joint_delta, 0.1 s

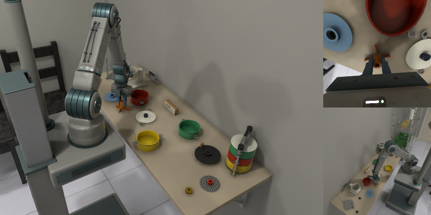R joints -46 44 -1 117 2 19 11, 371 308 39, 0 -1 -100, 54 -84 0, 22. Torso joints 582. Base. Camera -207 -902 957, 47 67 -58, 83 -55 4

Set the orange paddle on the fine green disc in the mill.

R499475499505499520501489 B500500500
